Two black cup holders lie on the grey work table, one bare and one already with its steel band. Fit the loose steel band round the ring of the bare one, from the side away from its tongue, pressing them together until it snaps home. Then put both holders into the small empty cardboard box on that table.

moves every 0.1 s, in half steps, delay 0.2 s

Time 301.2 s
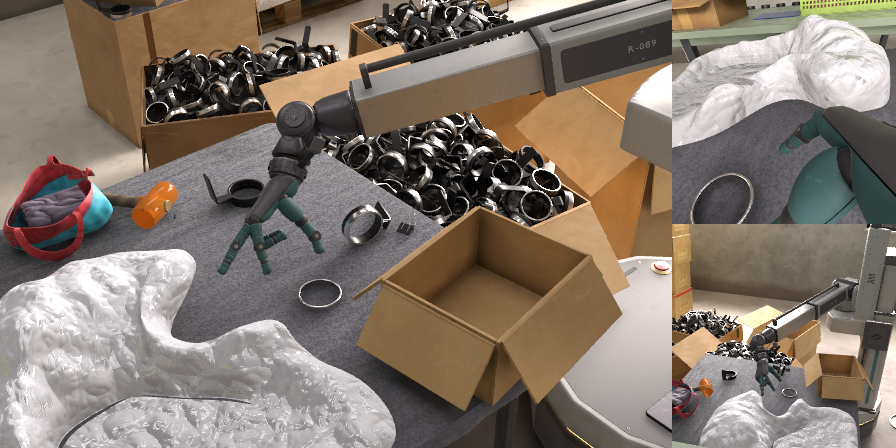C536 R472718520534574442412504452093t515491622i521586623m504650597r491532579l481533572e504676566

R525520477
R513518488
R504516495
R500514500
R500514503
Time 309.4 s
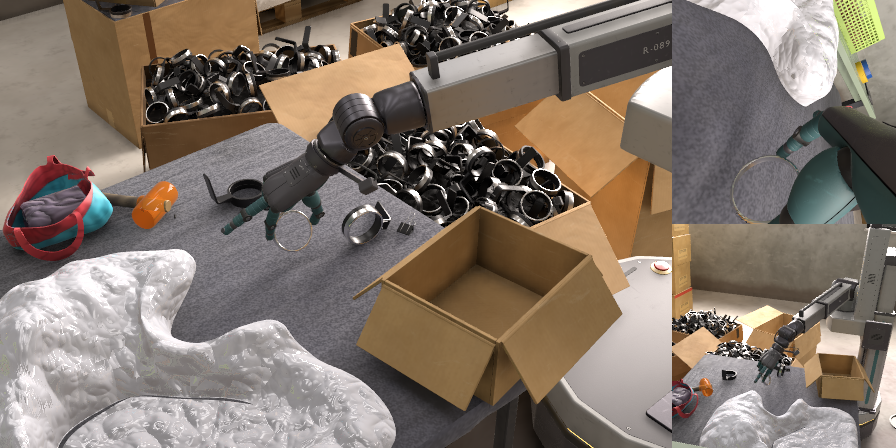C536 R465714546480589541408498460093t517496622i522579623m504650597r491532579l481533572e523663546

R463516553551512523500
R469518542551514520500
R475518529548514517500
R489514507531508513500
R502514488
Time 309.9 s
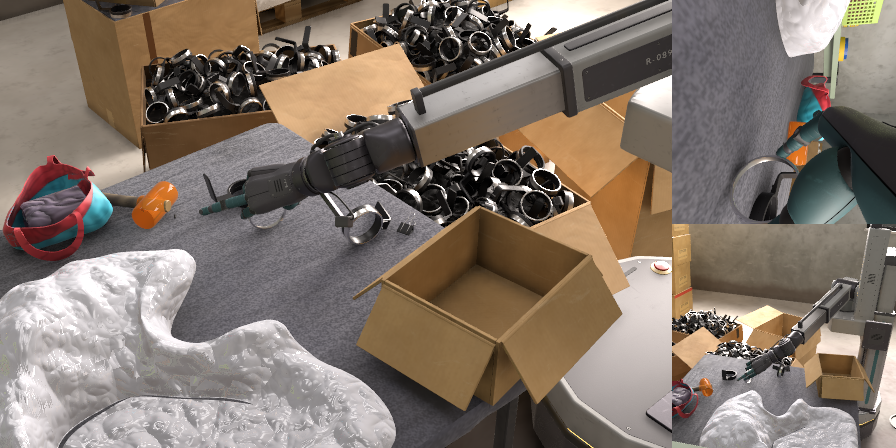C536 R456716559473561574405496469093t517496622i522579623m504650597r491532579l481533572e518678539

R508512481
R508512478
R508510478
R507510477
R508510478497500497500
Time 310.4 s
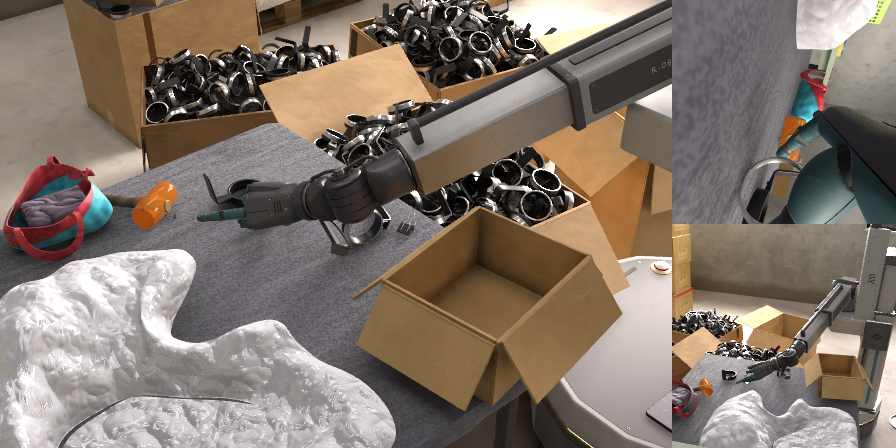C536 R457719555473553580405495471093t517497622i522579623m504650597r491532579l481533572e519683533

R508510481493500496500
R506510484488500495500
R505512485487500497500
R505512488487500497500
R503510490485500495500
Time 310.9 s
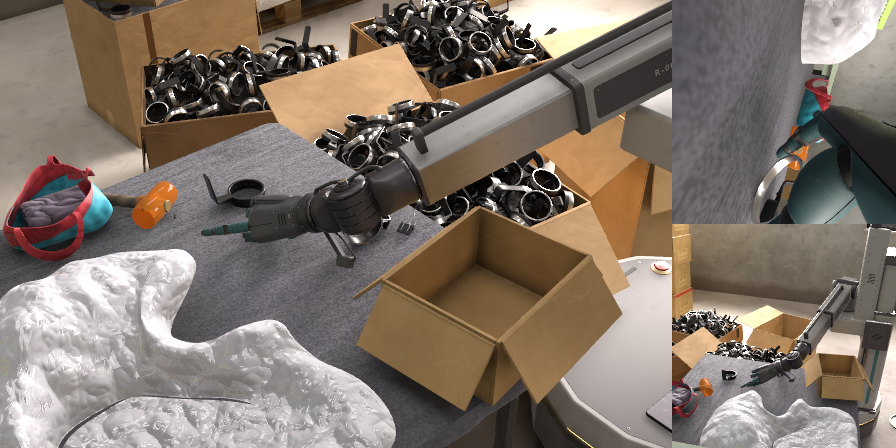C536 R459722550474558577404496471093t517497622i521577623m504650597r491532579l481533572e520684530

R501506496
Rt501501500
hold
Rt502502500
Rt499503500i503520498m501477518r500500499l501500499
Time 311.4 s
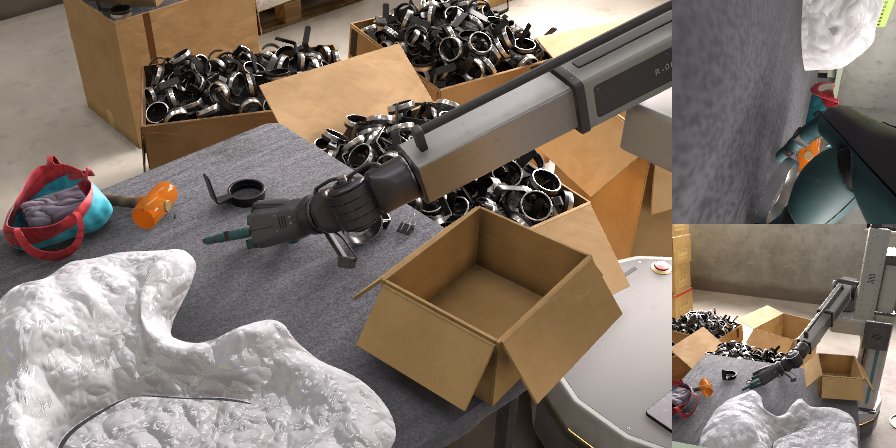C536 R459724548475564573404496471093t516499622i521575623m504650597r491532579l481533572e520683530

Rt499499500i504526496m502454525
R500500503498500499500t499494500i504530493m502461520
R500498503491500498500t500488500i504524492m501477508
R500496506485500495500i501510497m500494503
R499492507477500493500t501496500i499497502m500498501
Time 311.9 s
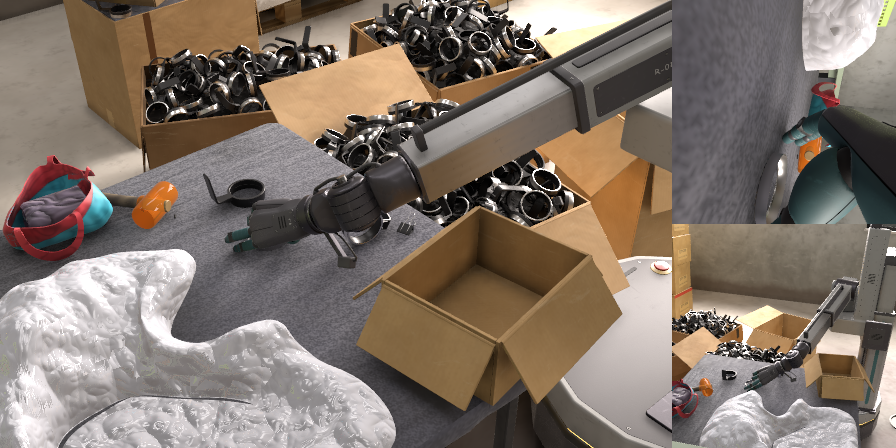C536 R459725548476566571404496471093t514493622i525608617m506607622r491532579l482533571e520682531

R499484507471498491500i498492503
R500464506467498490500t500501500
R499444507464498490500t500501500i499497501
R499438507464498490500
R499442507465498491500
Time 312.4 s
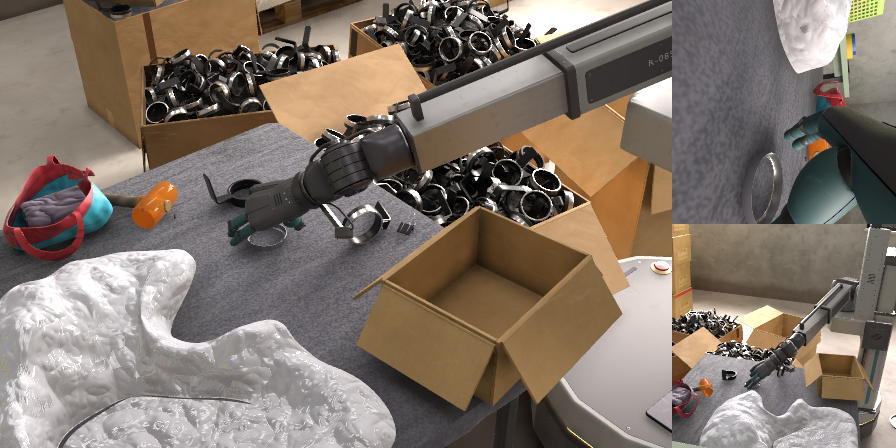C536 R459718548481584551404496471093t515490622i524604619m506605623r491532579l482533571e518670541

R499464504477500493500
R499486504
hold
hold
R495484522493518502500
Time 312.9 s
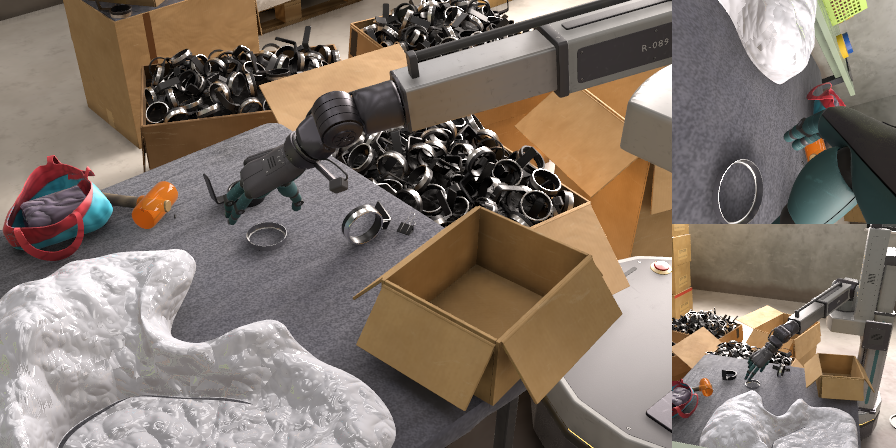C536 R459711548485592536404496471093t515490622i523603619m506605623r491532579l482533571e516660548

R491468542486536504500
R487462555483546504500
R486464559483548504500
R486474559483548504500
R488482558483548504500
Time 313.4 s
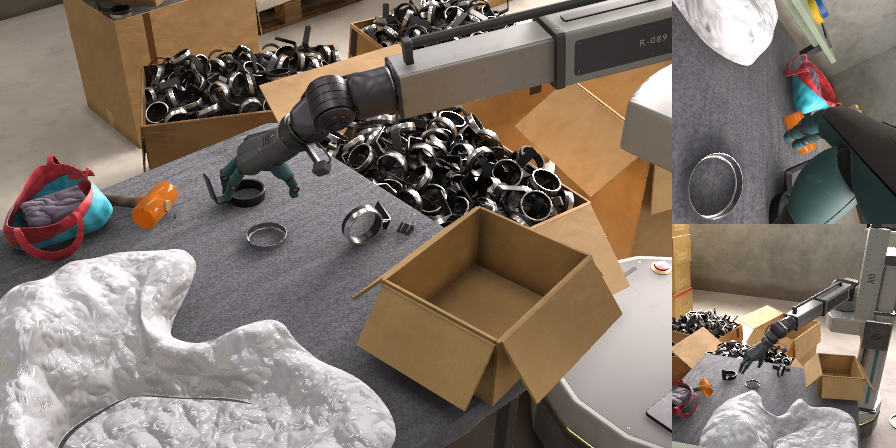C536 R457704558493595529400492502093t515490622i523603619m506605623r491532579l482533571e513654552

R489490556483548504500
R489496556483550504500
R487502555483550504500
R488506558485548505500
R489510559485548505500
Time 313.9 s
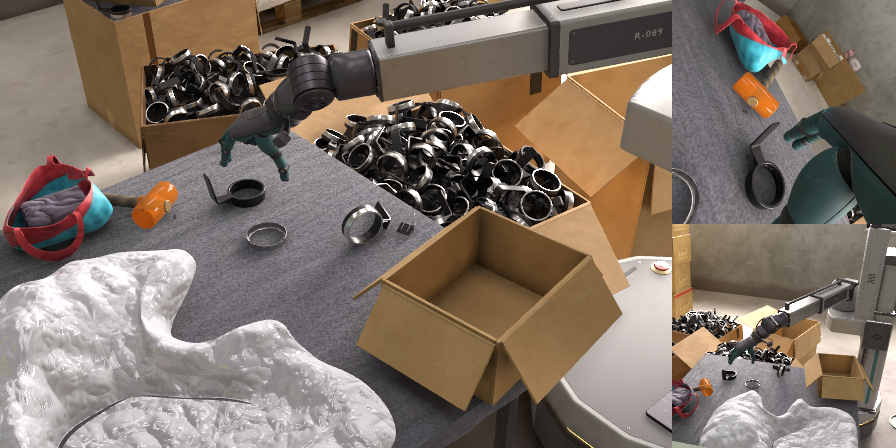C536 R454702573499599513414493551093t515490622i523603619m506605623r491532579l482533571e505652559

R488516558483548504500
R489518556485546503500
R491518550485542503500
R494512532490526502500
hold
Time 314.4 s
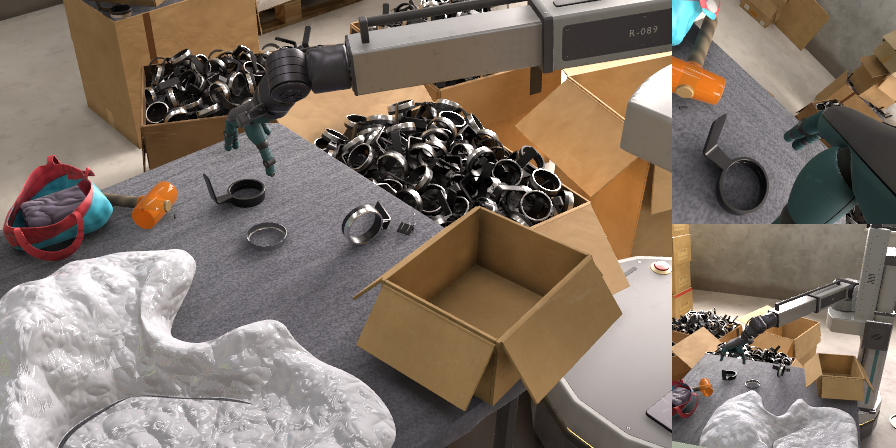C536 R451706586499600500440499580093t515490622i523603619m506605623r491532579l482533571e496654569

hold
R502498501
R500504500500500500500t500502500i500499501m500498500
R492524494t500505500i500496502m500495500
R486546485500502500500
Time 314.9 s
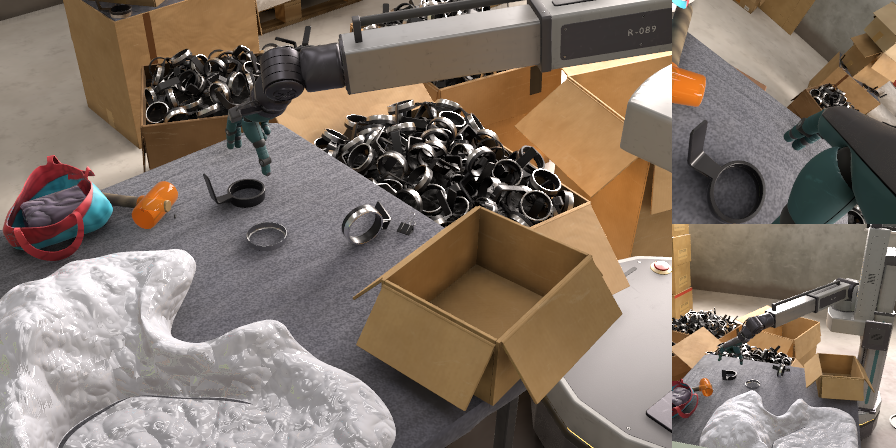C536 R451708587498600499443500582093t515491622i523603619m506604623r491532579l482533571e495654569

R486550488t500504500i500497501m500495500
R491544492t500504500i500496501m500495500
R497540497t500505501i500497501m500497500r500499498l501500499
R500534500t500519501i500491502m500491501r500499496l501499497
R500520503t500501500i501500500m500499500r500500499l501500500
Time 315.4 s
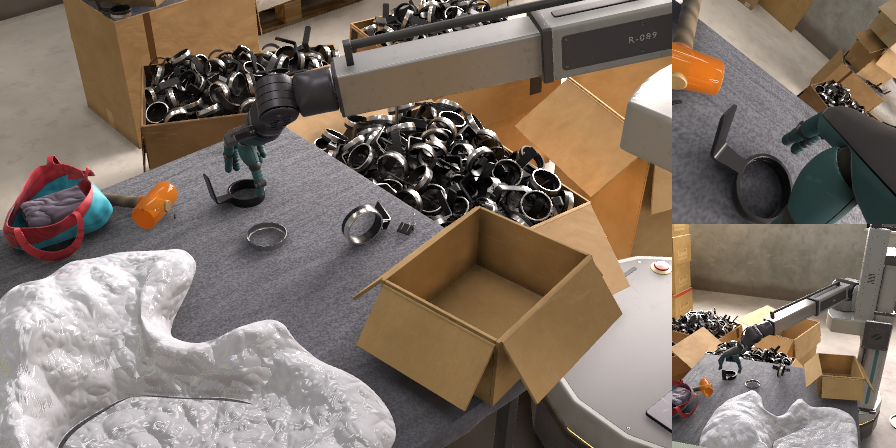C536 R448719584499600499444500583084t515498622i523597621m506597623r491532579l482533571e492665567

Rt500503500i500498501m500497500
Rt500492498i500503499m500503499r500500501
Rt500495499l500500501
Rt500498499i500499500m500499500
Rt500504500i500495501m500494500
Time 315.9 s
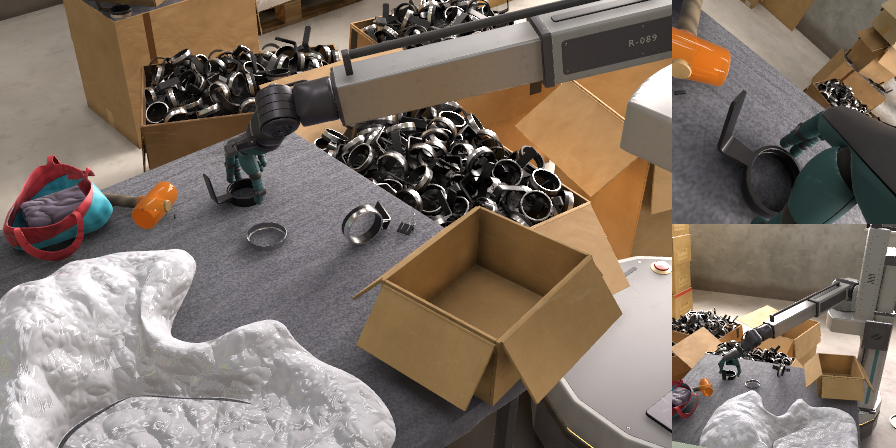C536 R448722584498600499444500583079t515501622i524595622m506595623r491531578l482532570e492667567

Rt500508500i500491501m500491500
Rt500510500i500490501m500489500
Rt500510500i500492500m500489500
R500500500t500501500i500497500m500499500
Rt500508500i500496500m500499499r500499497l501500498
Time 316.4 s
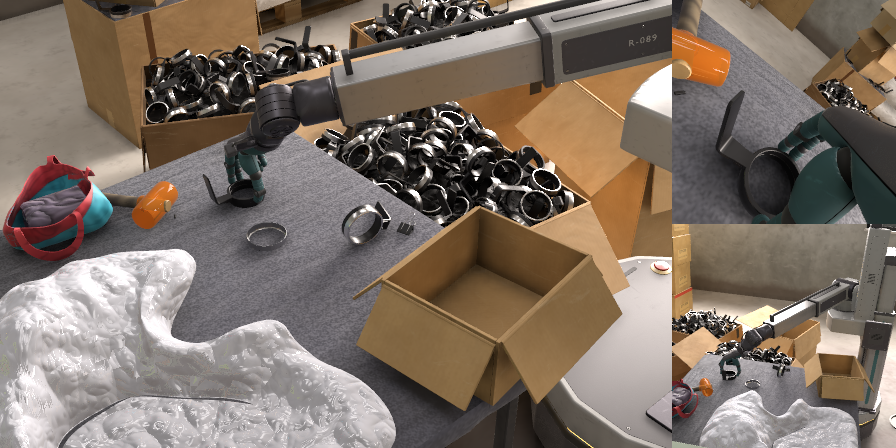C536 R448722584498600499444500583065t515505622i524586623m506585623r491531578l481532571e492667567

Rt501515499i499493501m500496499r500499496l502499496
R500494503m500494499r500499496
R502472501t501517498i499488500m500490499r500499496l502500496
R503452497500498500500t500515499r500499496l502500496
R508456481500484500500r500499496l501499496
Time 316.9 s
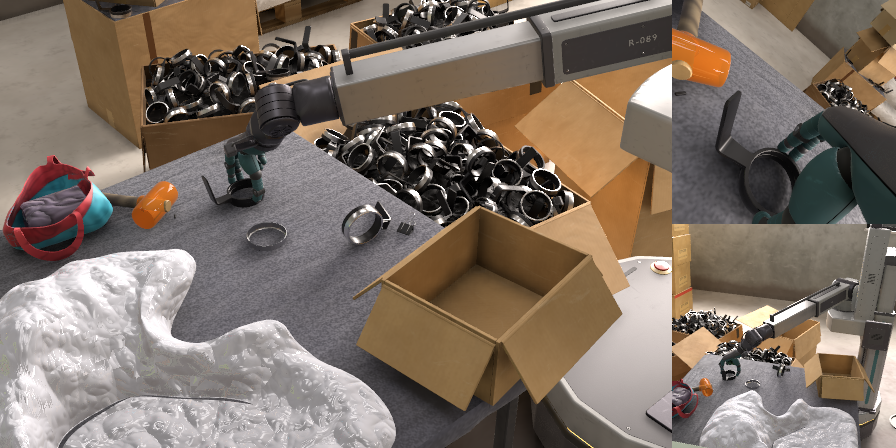C536 R448718584498600499444500583062t515508622i524585623m506585623r492530574l483531565e492665567

R514472462500468500500t501516498r500499496l501499496
R518488445500456500500i500492500m500493499r500499496l501499496
R521500439500452500500r500499496
R522506437500450500500t501514498i499491500r500499496l500500498
R522506437497450500500
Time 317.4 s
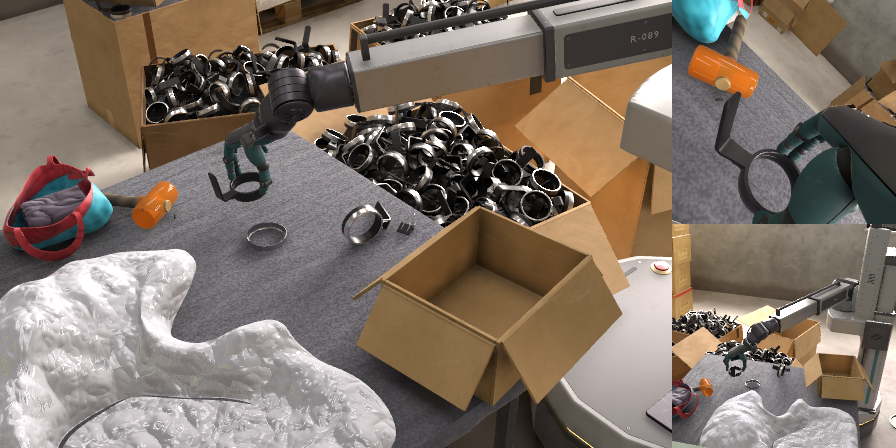C536 R452713571499600499419500559059t516509622i524584623m507584623r492528568l484530559e501659562

R522506437497450500500r500500496l500501499
R521506439500450500500
R519506440500452500500
R519504447497458500500
R512502471497474500500
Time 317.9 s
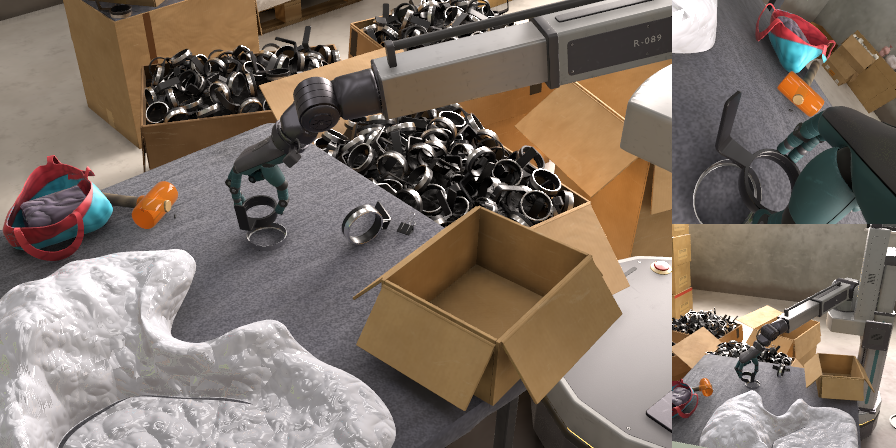C536 R458715555499600499402500518059t516510622i523584623m507584623r492528565l483531557e510661558

R505502491
hold
Rt499514498r500501498
hold
R501508498
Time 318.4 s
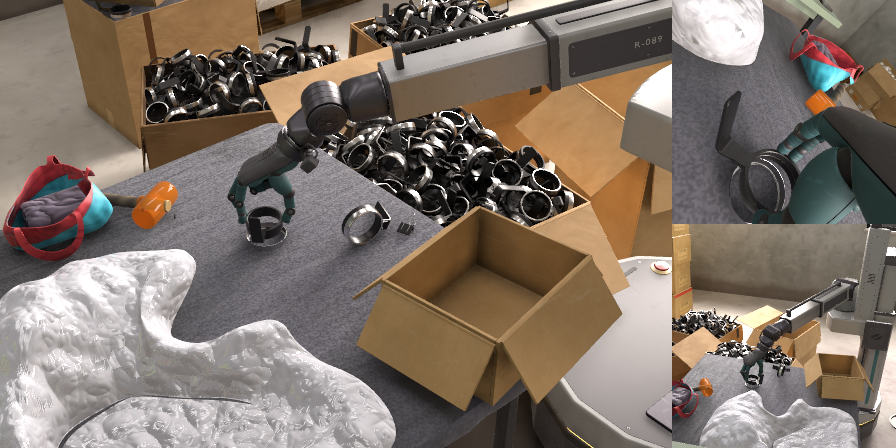C536 R459715552500600498401500510059t516510622i523584623m507584623r492528565l483531557e511661558

R503516497
R501516498
R500512500
R499510502
R500512503
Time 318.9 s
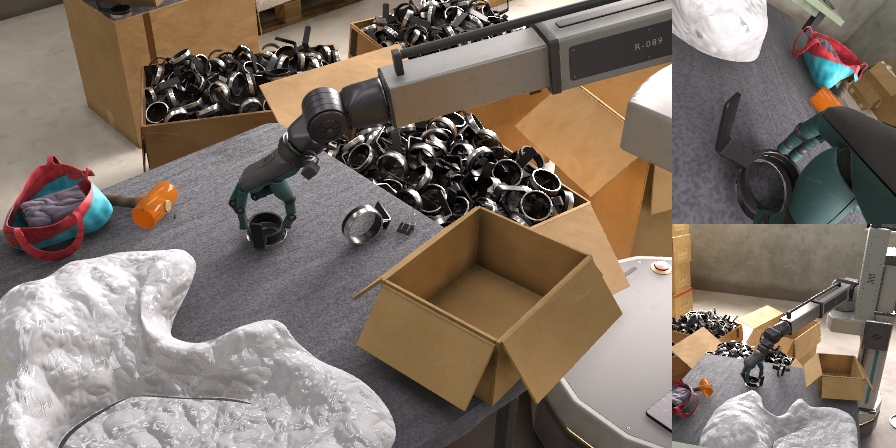C536 R459719551500600498401500510059t515510622i523584623m507584623r492529564l483531557e511664557

R500512503
R502510501
R502506501
hold
hold
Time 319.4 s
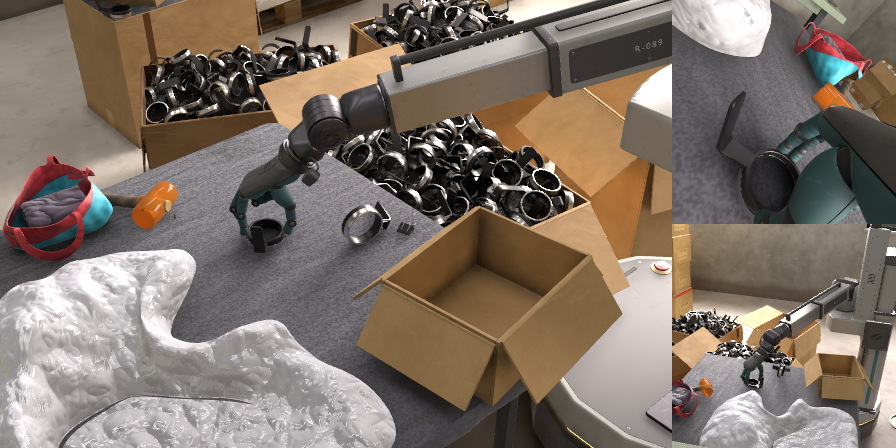C536 R459721551499600498401500510059t515510622i523584623m507584623r492529564l483531557e512666557

Rt502522496i500486499m499488498
R500504503t503529494i499483499m499485497
R500506503m499484497
R499510502t503532493i499481499m500482497
R500512500
R502516501
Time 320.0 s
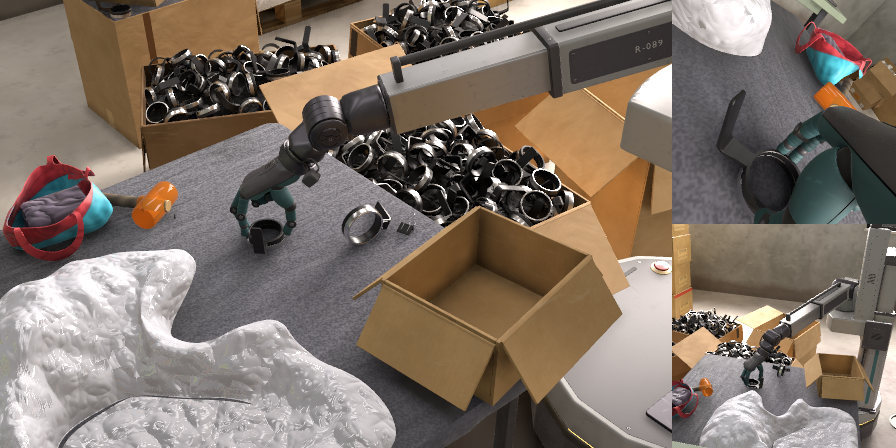C536 R459722551499600498401500510056t515511622i524582623m506582623r492529564l483531557e511667557

R502518501
R502520501
R502522501
R502524501
hold
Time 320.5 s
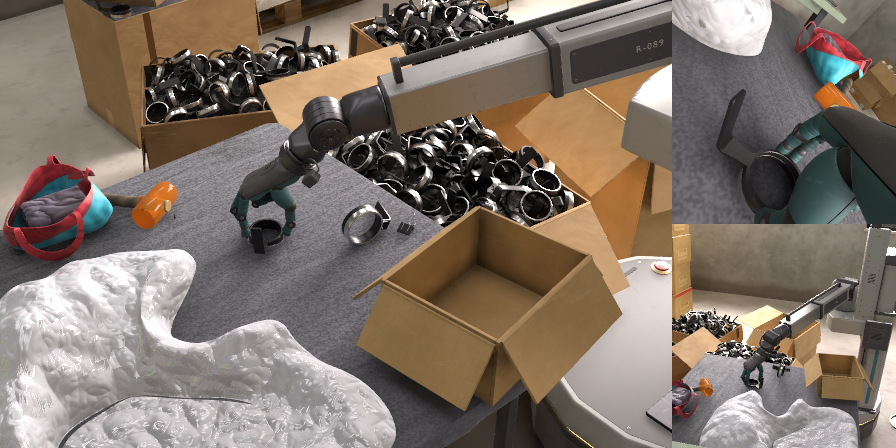C536 R459722551499600498401499510055t514512622i525582623m506582623r492529564l483531557e511667557

hold
R500506500t502526494i498484498m499486497l501500500
R500488500t502523496i498486499m500487498
R500464500t502521496i498487499m500488498
R502442501t502519496i499488499m500489498
R503434503t502518496m500490498
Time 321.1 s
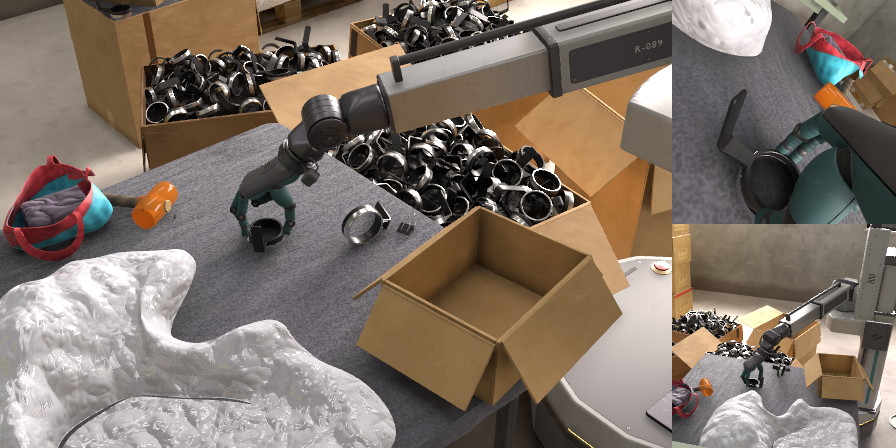C536 R459717551500600498401500510056t515511623i524582623m506582623r492529564l483531556e511664557

R500442503t501517497i499489500
R500462503m500491498
R500486503t500516497
hold
hold
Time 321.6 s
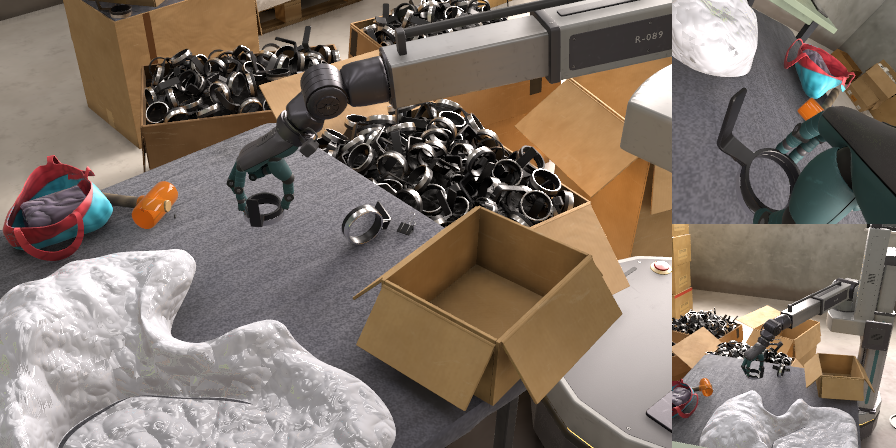C536 R459708551500600498401500510057t515511622i525583623m506583623r492529564l483531556e512654557

R508472494500498500500t499516498m500491499
R520442486
R534418476500498500500i498489499
R544408467
R563422451498496499500
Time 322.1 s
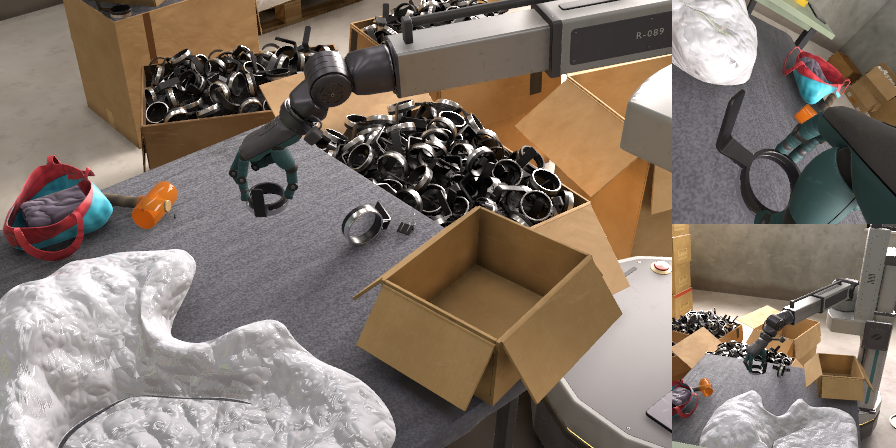C536 R463697548499600498400500509057t514510623i525582623m506582623r492529564l483531556e516645555

R579446436498494499500
R588472428500494500500
R595490423500494500500
R595498423498492499500
R596500421498492499500
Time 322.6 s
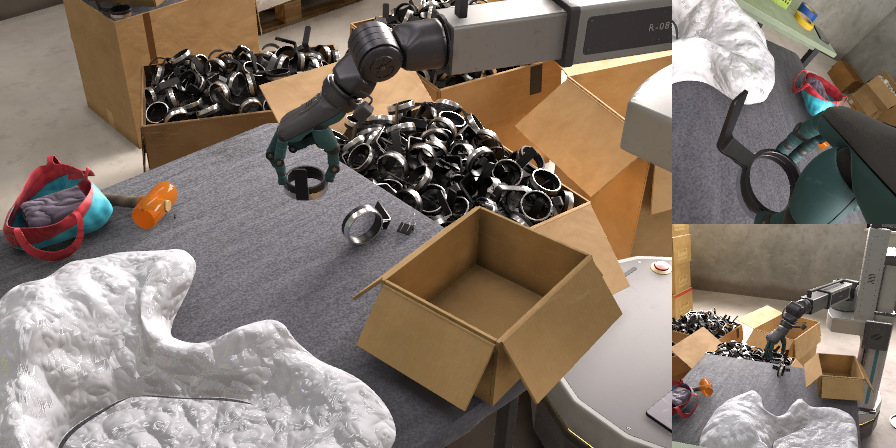C536 R487685529499600498400499504058t514510623i524582623m506582623r492529564l483531556e536635542

R595500423498494499500t502517498i499490500
R597500423498494499500
R595500423500494497500
R596498421500494497500
R596498421498494499500
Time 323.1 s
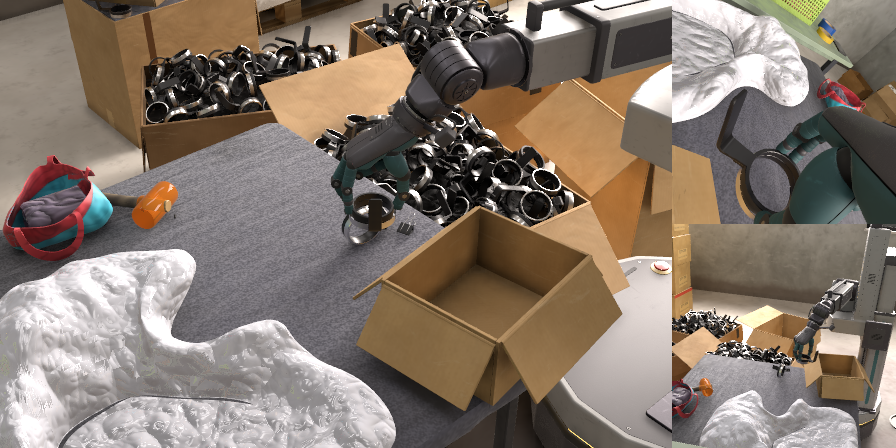C536 R509685510500600498400500499058t514509623i524582623m506582623r492529564l483531556e559635527

R593500425498492499500
R591506428498492499500
R581518435498494499500
R552546458
R521574481
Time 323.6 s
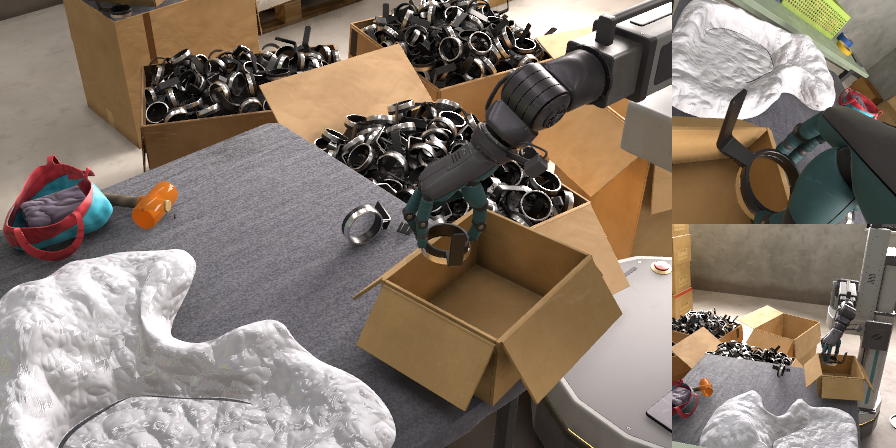C536 R535688489500600498400499493058t514509623i524582623m506582623r492529564l483531556e580636513

R503588497
R502592501
R500584503
R500572503
R500552503
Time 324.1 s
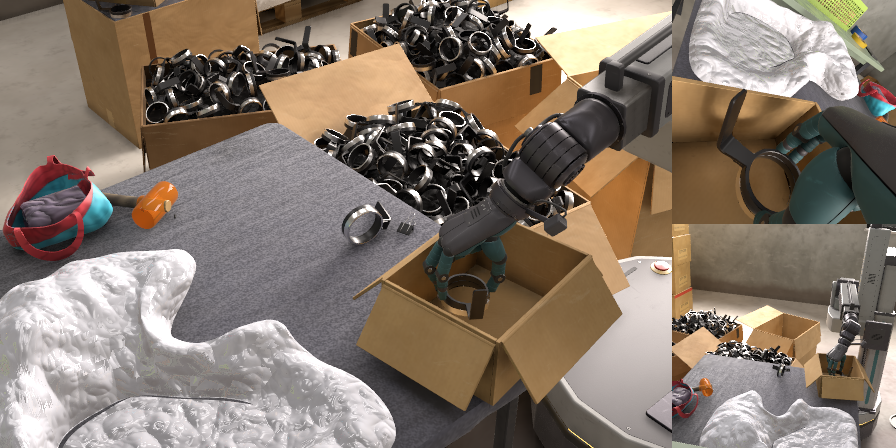C536 R537711487500600498400500493058t514509623i524582623m506582623r492529564l483531556e582654511

R500534503
R500524503
R500520503t500517498
R500512500
hold
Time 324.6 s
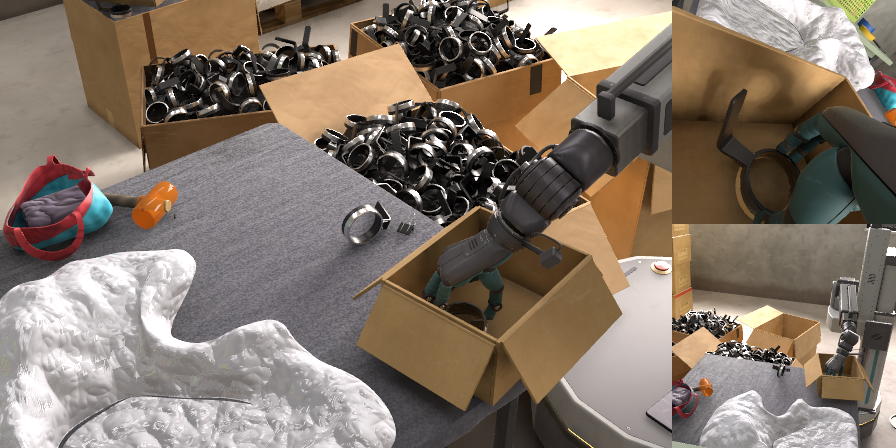C536 R537719488500600498400500493058t514509623i524582623m506582623r492529564l483531556e582663511

R500498503
hold
Rt501513498i499492500m500494499
Rt500504500i500497500m500498500
Rt500499500i500501500m500501500r500499500
Rr500499500
Rt500499500m500501500r500501500
Ri499500500r500501500
Rt500498500i500502500m500502500
Rt501495499i499506500m500507500r499500503l500500502
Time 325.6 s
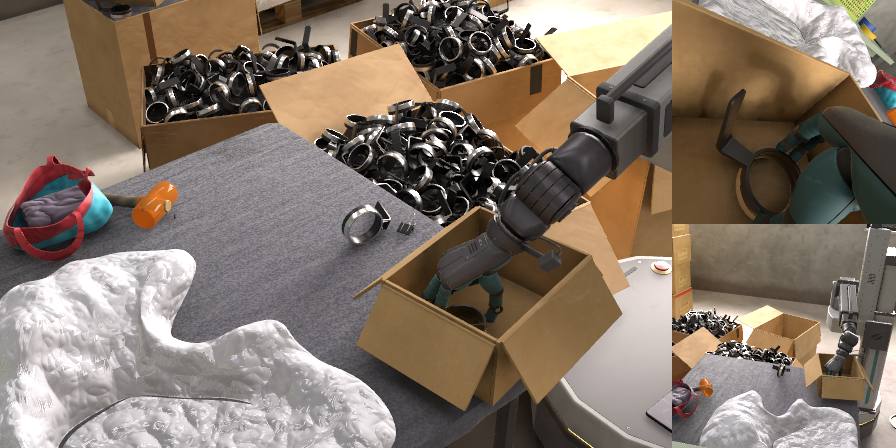C536 R537719488500600498400500493064t514506623i524585623m506585623r493529565l484531557e582663511

Rt501492499i499510499m500510500r499499505l499500508
Rt501493499i499509498m500509500r499501509l499500507
Rt501497500i500505499l499501509
Rr500502505
R502494501r500501503l500501503
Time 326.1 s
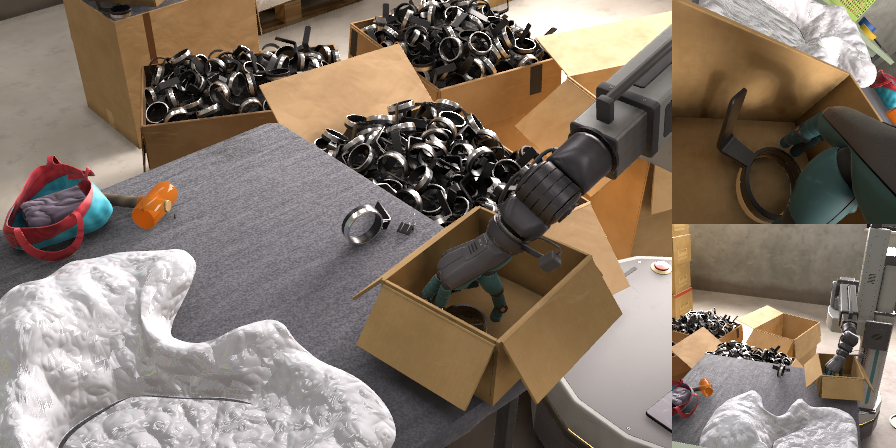C536 R537720488500600498400500493083t515498622i524596622m506596623r492530574l482531565e582663511

R502470501r500501502l500501502
R499442502r500501502l500501502
R499418502l500501503
R500406503
R500400503
